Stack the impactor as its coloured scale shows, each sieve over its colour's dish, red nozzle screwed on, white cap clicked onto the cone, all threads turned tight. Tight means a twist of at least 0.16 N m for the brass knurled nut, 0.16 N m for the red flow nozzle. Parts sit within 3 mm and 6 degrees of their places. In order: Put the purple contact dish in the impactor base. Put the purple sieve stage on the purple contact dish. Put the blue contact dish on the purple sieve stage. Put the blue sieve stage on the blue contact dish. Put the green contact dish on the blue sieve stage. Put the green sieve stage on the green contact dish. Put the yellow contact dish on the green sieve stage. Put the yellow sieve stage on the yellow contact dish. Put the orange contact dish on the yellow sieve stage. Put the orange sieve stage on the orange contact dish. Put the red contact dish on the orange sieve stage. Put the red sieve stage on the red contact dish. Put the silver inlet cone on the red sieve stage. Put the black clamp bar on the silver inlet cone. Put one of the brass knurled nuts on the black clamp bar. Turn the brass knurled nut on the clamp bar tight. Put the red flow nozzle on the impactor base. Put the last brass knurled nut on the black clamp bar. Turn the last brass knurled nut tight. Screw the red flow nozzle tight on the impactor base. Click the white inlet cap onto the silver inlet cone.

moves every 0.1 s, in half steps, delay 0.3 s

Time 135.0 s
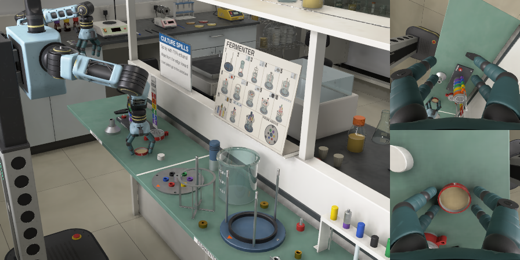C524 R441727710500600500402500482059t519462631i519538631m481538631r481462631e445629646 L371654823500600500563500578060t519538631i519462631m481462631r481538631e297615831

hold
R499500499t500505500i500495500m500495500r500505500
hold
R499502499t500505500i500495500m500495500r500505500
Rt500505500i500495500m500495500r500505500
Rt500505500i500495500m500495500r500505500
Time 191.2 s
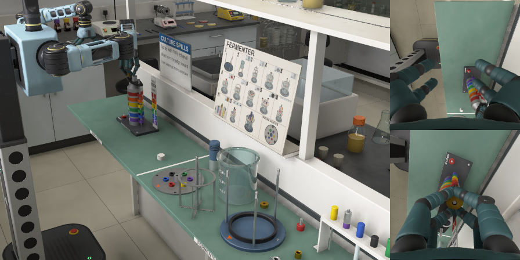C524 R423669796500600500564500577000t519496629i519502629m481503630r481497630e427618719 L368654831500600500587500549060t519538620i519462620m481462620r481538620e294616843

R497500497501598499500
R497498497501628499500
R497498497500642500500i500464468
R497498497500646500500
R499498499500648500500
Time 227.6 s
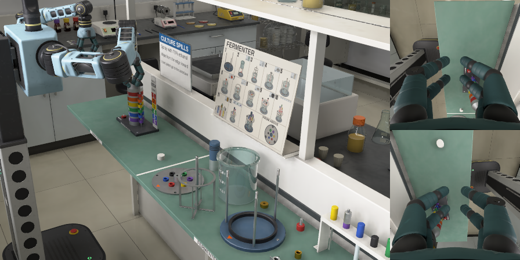C524 R434654715500600500412500453019t519483631i519518631m481517631r481483631e432615640 L368654831500600500587500549016t519516631i519484631m481484631r481516631e294616843

B500487500
B500483500
B500479500
B500475501
B500471501
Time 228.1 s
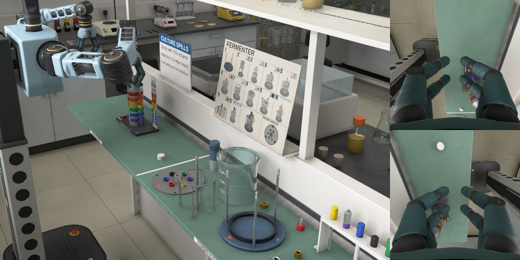C524 R436654713500600500412500453019t519483631i519518631m481517631r481483631e434615638 L369654828500600500587500549016t519516631i519484631m481484631r481516631e295616841

B500467501
B500463500
B500460500
B500456500
B500452501
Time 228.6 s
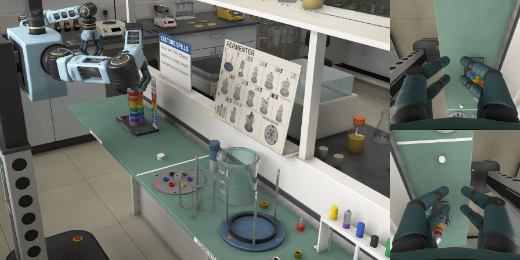C524 R443654700500600500412500452019t519483631i519518631m481517631r481483631e441615626 L377654816500600500587500550016t519516631i519484631m481484631r481516631e302616829

B500449501
B500446501
B500443500
B500440500
B500437501
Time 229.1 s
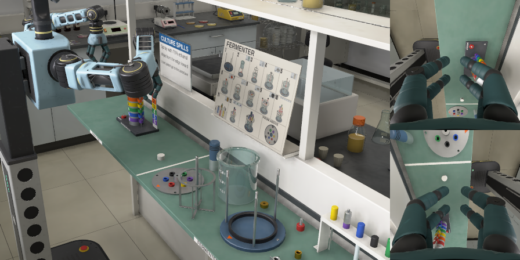C524 R456654679500600500412500452019t519483631i519518631m481517631r481483631e453615606 L389654794500600500587500550016t519516631i519484631m481484631r481516631e314616808

B500435501
B501433501
B501431501
B500429501
B500428501
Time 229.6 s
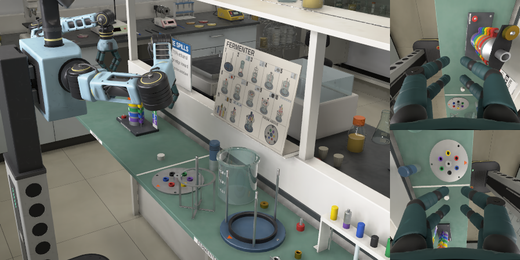C524 R473654650500600500412500452019t519483631i519518631m481517631r481483631e470615578 L405654766500600500587500550016t519516631i519484631m481484631r481516631e330616780

B500427500
B500426501
B500425501
B500425501
B500425501
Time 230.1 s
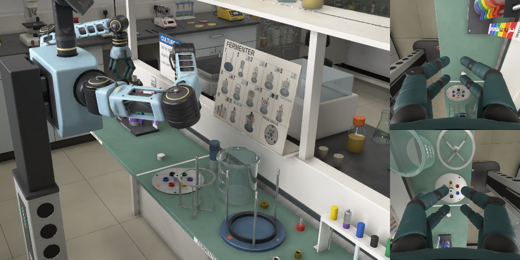C524 R492654618500600500412500452019t519483631i519518631m481517631r481483631e489615547 L425654733500600500587500550016t519516631i519484631m481484631r481516631e349616748

B500425501
B500425501
B500425500
B500426501
B500428501
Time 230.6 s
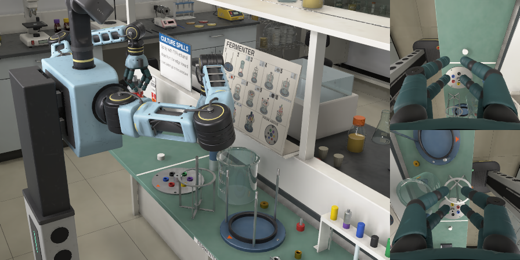C524 R513654584500600500413500451019t519483631i519518631m481517631r481483631e510615513 L445654699500600500586500550016t519516631i519484631m481484631r481516631e369616714

B500429501
B500431500
B500432501
B500434501
B500436501
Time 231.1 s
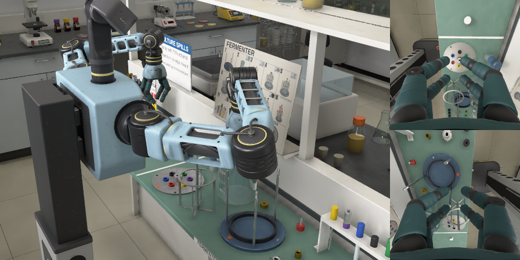C524 R533654552500600500413500451019t519483631i519518631m481517631r481483631e530615480 L464654666500600500586500551016t519516631i519484631m481484631r481516631e388616681

B500439500
B500442501
B500445501
B500448501
B501451500
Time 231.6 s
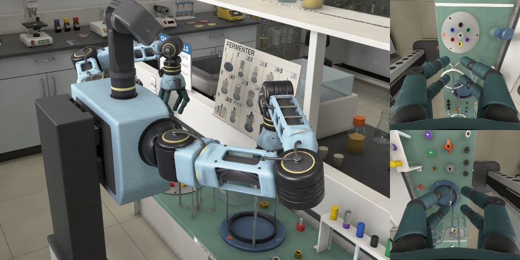C524 R550654523500600500413500451019t519483631i519518631m481517631r481483631e548615451 L482654637500600500586500551016t519516631i519484631m481484631r481516631e406616651

B501455500
B500458500
B500462501
B500465501
B500469501
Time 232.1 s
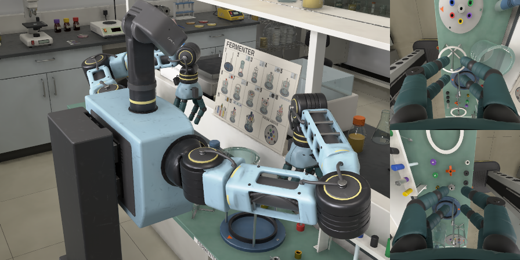C524 R564654501500600500413500451019t519483631i519518631m481517631r481483631e562615428 L495654615500600500586500551016t519516631i519484631m481484631r481516631e420616628

B500473500
B500478500
B500482500
B500487500
B500491500
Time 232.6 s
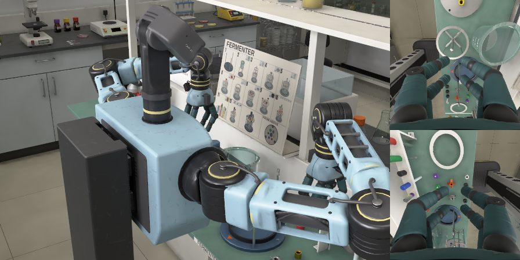C524 R573654487500600500413500451019t519483631i519518631m481517631r481483631e572615413 L504654601500600500586500551016t519516631i519484631m481484631r481516631e429616613

B500495500
hold
hold
hold
L513500493
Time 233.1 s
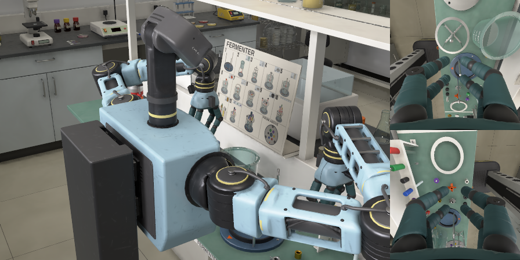C524 R576654482500600500413500451019t519483631i519518631m481517631r481483631e575615408 L507654596500600500586500551016t519516631i519484631m481484631r481516631e432616607

L534500486
L566502473500492500500
L598502464501484499500
L624504455500472497500
L643504447500462497500
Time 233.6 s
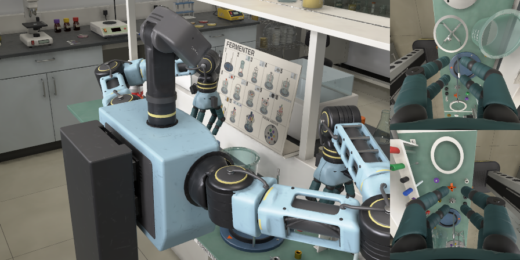C524 R575654482500600500413500451019t519483631i519518631m481517631r481483631e575615408 L509654596500600500586500551016t519516631i519484631m481484631r481516631e434615608

L653506443499452496500
L657504442500446494500e653478474
L657504442500440492500e651480459
L657506442500438492500e644484446
L653516443499436493500
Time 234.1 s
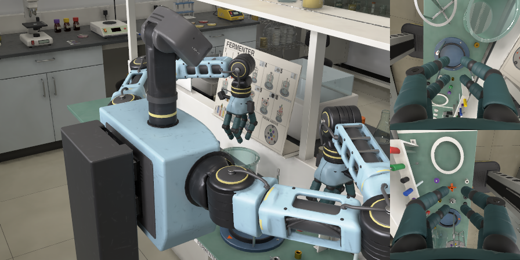C524 R576654483500600500413500451019t519483631i519518631m481517631r481483631e575615408 L537655587500600500571500570016t519516631i519484631m481484631r481517631e461611610

L647532446499434493500
L622570457499434493500
L592608470497434492500
L557640483497438492500
L531656494497440492500
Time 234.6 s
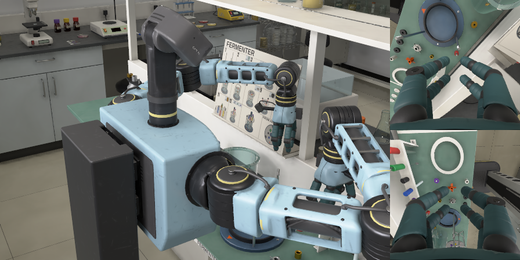C524 R576654482500600500413500451019t519483631i519518631m481517631r481483631e575615408 L569659575503600500534499594016t519516631i519484631m481484631r481517631e491609599

L517664500499444493500
L511664503497448494500
L510656501497458494500
L507642501497468494500
L506612500499480496500
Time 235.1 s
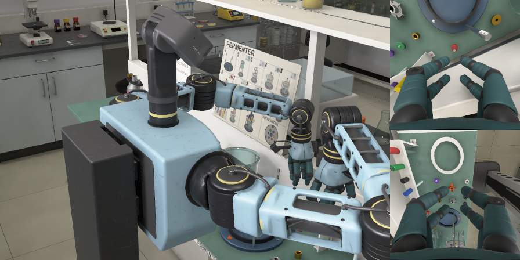C524 R576654482500600500413500451019t519483631i519518631m481517631r481483631e575615407 L580688572506600500491500600016t519516631i519484631m481484631r481517631e502621591

L501580501
L500544503
hold
hold
hold
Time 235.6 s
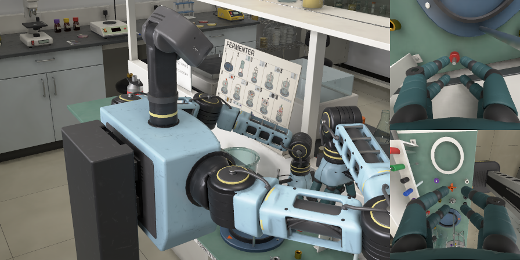C524 R576654482500600500413500451019t519483631i519518631m481517631r481483631e575615407 L582713572508600500474503596016t519516631i519484631m481484631r481517631e505634586

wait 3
L496500501
L494500503
hold
hold
L497498500
hold
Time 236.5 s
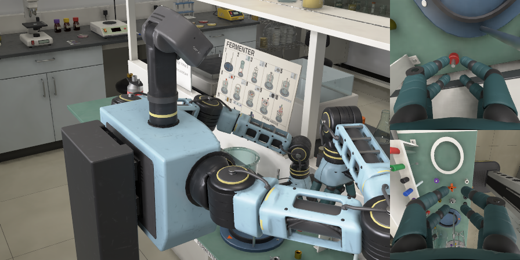C524 R576654482500600500413500451019t519483631i519518631m481517631r481483631e575615407 L582715573509600500473502596016t519516631i519484631m481484631r481517631e505635585

hold
L499506499
L503514497
L504528496
L506538497
L503546497
L501548499
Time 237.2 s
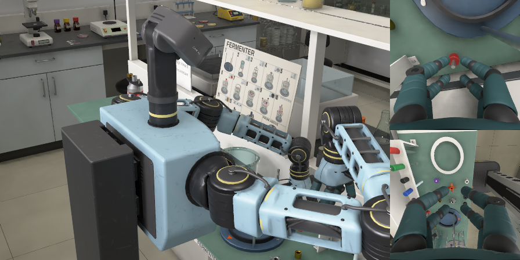C524 R576654482500600500413500451019t519483631i519518631m481517631r481483631e575615407 L582716572509600500473502596016t519516631i519484631m481484631r481517631e505636585

L501540499501500499500
L500530500
L500516500
hold
hold
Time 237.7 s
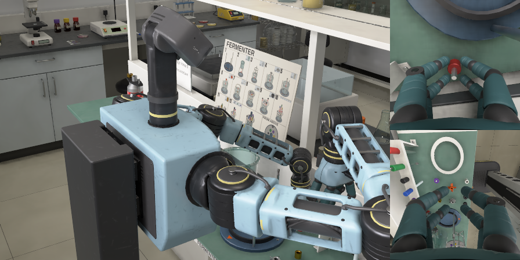C524 R576654482500600500413500451019t519483631i519518631m481517631r481483631e575615407 L583725572508600500473502596016t519516631i519484631m481484631r481517631e508641580

hold
L497500500t500494500i500505500m500505500r500496500
L497502500
Lt500494500i500505500m500505500r500495500
Lt500494500i500505500m500505500r500495500
Lt500494500i500505500m500505500r500495500
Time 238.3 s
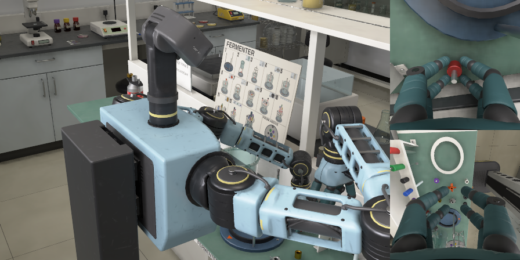C524 R576654482500600500413500451019t519483631i519518631m481517631r481483631e575615407 L584727572509600500473502596012t519513631i519486631m481486631r481515631e508642578

Lt500495500i500505500m500505500r500495500
Li500505500m500505500r500495500
Lr500495500
Lt500495498i500506497m500505498r500496498
L497498500t500492496i500510495m500510495r500492496
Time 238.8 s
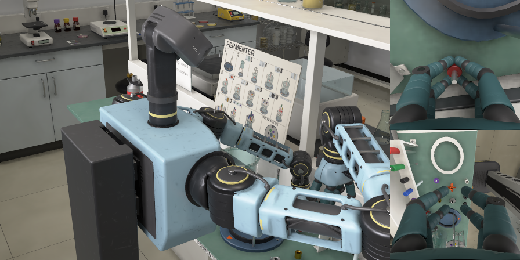C524 R576654482500600500413500451019t519483631i519518631m481517631r481483631e575615407 L584727572509600501473502596000t519506632i519492632m481492631r481508631e508643578

L497484500t500491495i500513493m500513493r500489494
L497464500t500489495i500515493m500514493r500487494
L497428500
L496398501
L497366500500504500500
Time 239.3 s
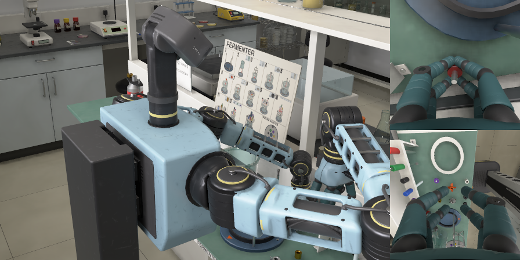C524 R576654482500600500413500451019t519483631i519518631m481517631r481483631e575615407 L584726572509600500473502596000t519505631i519493631m481495631r481506631e508642578

L497348500500506500500
L497338500499508501500e492420528
L496334501499508501500e493418521
L496334501499508501500
L493332501500508500500
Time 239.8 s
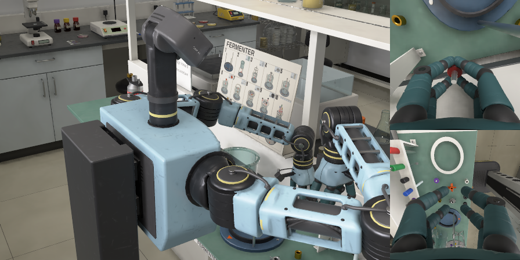C524 R576654482500600500413500451019t519483631i519518631m481517631r481483631e575615407 L584703572509600501475502597000t519504631i519493631m481495631r481506631e506632586

L484336513500508500500
L469348528499510501500
L439380558500510503500
L412416585500512503500
L393450605499510501500
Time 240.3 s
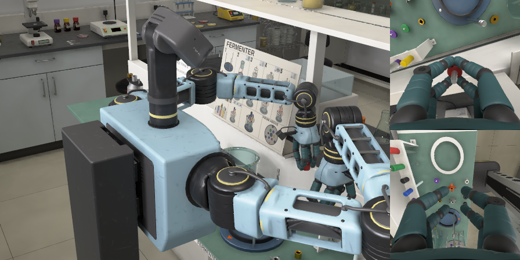C524 R576654482500600500413500451019t519483631i519518631m481517631r481483631e575615407 L583669573510600500481502598000t519504631i519493631m481495631r481506631e503615590

L384472616499510501500
L380484618499510501500
L380490618501512501500
L380490618501512501500
L380490618500512503500
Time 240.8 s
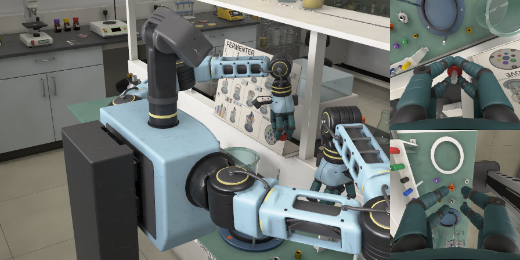C524 R576654482500600500413500451019t519483631i519518631m481517631r481483631e575616407 L565654591509600499488502599000t519504631i519493631m481495631r481506631e486609602

L380490618499510501500e394506519
L380490618500510503500
L380490618501510501500
L380490618501510501500
L380490618501508501500
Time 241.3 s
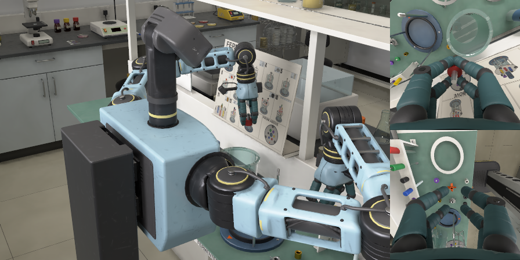C524 R576654482500600500413500451019t519483631i519518631m481517631r481483631e575615407 L540652616509600498496502600000t519504631i519493631m481495631r481506631e462611610

L380488618500508500500
L380488618501508501500
L381490616501508501500
L388494609
L400498598
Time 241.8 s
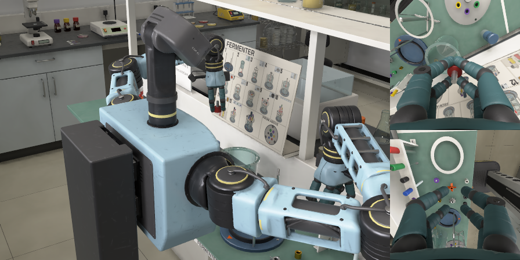C524 R576654482500600500413500451019t519483631i519518631m481517631r481483631e575615407 L516650640509600497503502600000t519504631i519493631m481495631r481506631e445613610

L422506575501502501500
L445514550
L469512526
L484508510
hold
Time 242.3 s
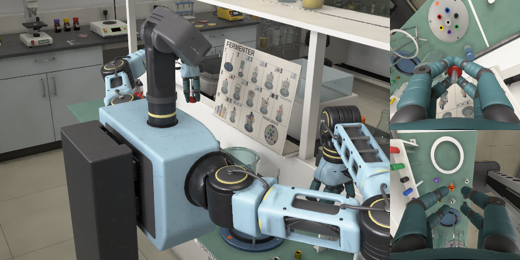C524 R575654483500600500413500451019t519483631i519518631m481517631r481483631e575615408 L496650660509600497506502600000t519504631i519493631m481495631r481506631e439614609

hold
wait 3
L501498496
hold
hold
L500496494
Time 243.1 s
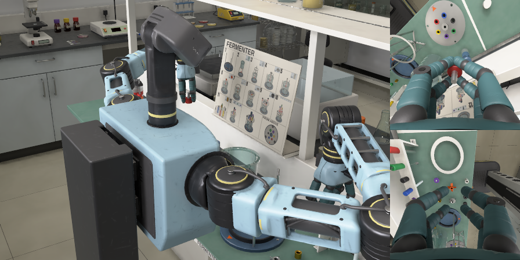C524 R576654483500600500413500451019t519483631i519518631m481517631r481483631e575615408 L493652663509600498506502600000t519504631i519493631m481495631r481506631e438615609

hold
hold
hold
hold
B500503500
B500508500
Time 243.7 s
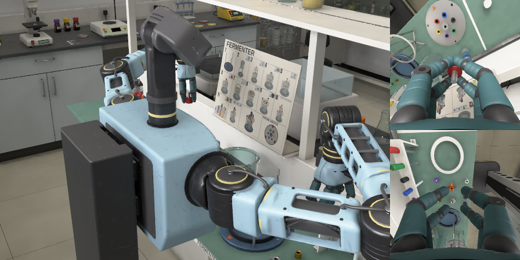C524 R576654483500600500413500451019t519483631i519518631m481517631r481483631e575615408 L494651662508600498506502600000t519504631i519493631m481495631r481506631e438615609

L497500500 B500514500
B500521500
B500527500
B500532499
B500537499
B500543499
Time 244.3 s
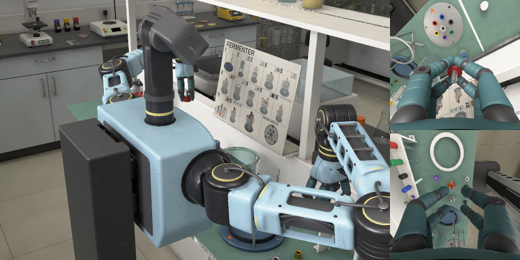C524 R573654486500600500413500451019t519483631i519518631m481517631r481483631e572615412 L491651666508600498506502600000t519504631i519493631m481495631r481506631e435615614

B500548500
B500551500
B499555499
B499559499
B500562499
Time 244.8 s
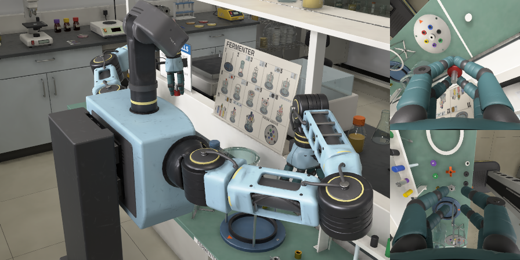C524 R562654504500600500413500451019t519483631i519518631m481517631r481483631e562615429 L481651684508600498506502600000t519504631i519493631m481495631r481506631e425615631

B500564499
B500566499
B500567499
B500568500
B500568499
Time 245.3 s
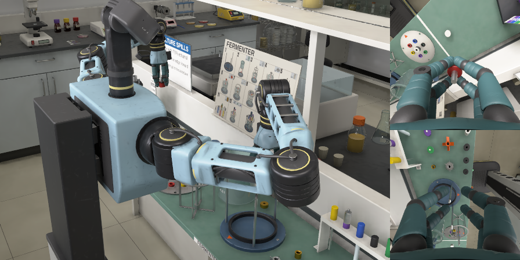C524 R545654531500600500413500451019t519483631i519518631m481517631r481483631e545615456 L465651711509600498507502600000t519504631i519493631m481495631r481506631e409615658

B500568499
B500567499
B500566500
B500563499
B500561499
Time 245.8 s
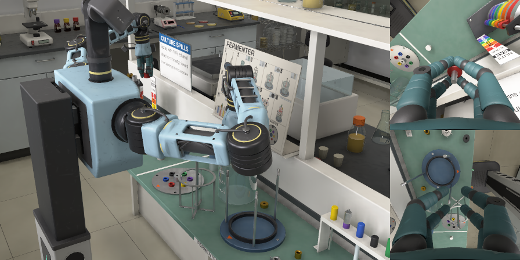C524 R527654561500600500413500451019t519483631i519518631m481517631r481483631e526615486 L446651742509600497507502600000t519504631i519493631m481495631r481506631e391615689

B499558499
B499554500
B500550499
B500546499
B500542499
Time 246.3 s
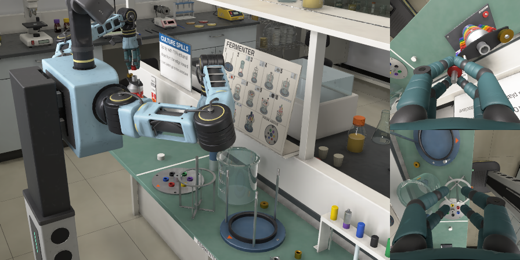C524 R510654589500600500412500452019t519483631i519518631m481517631r481483631e509615514 L430652770508600497507502600000t519504631i519493631m481495631r481506631e374615717

B500536500
B500531500
B500525500
B500519500
B500513500
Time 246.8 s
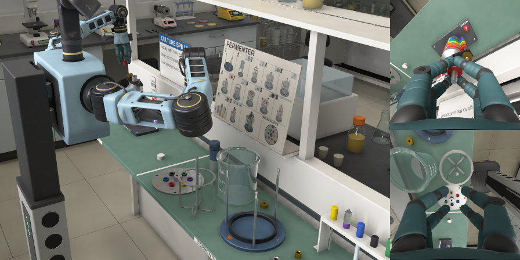C524 R497654609500600500412500452019t519483631i519518631m481517631r481483631e496615534 L418652790509600497507502600000t519504631i519493631m481495631r481506631e362615737

B500507500
hold
hold
hold
hold
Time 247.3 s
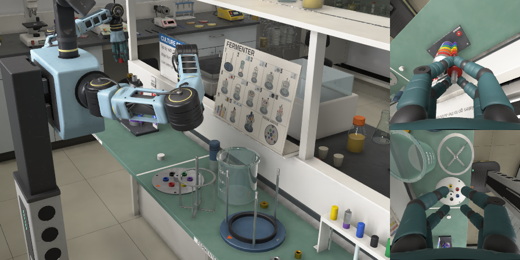C524 R493654617500600500412500452019t519483631i519518631m481517631r481483631e491615542 L413652798509600497507502600000t519504631i519493631m481495631r481506631e357615745

hold
L489510494
L480522489
L462544479
L443564472
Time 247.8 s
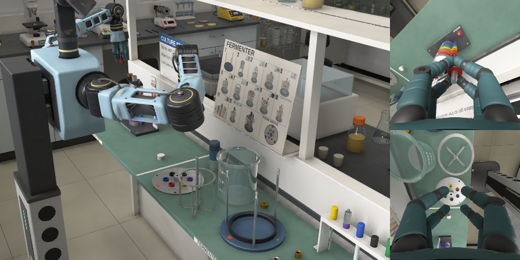C524 R493654617500600500412500452019t519483631i519518631m481517631r481483631e492615542 L413651798508600497507502600000t519504631i519493631m481495631r481506631e357615745

L429586466
L424604466
L445622479
L476632499
L520630523500498500500
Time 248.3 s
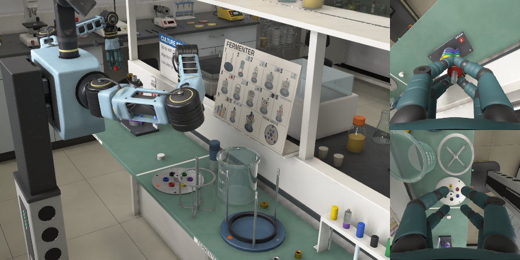C524 R493654617500600500412500452019t519483631i519518631m481517631r481483631e492615542 L405662794508600498507501600000t519504631i519493631m481495631r481506631e347618742

L550622541
L565610548
L564596544
L548574531
L530552518
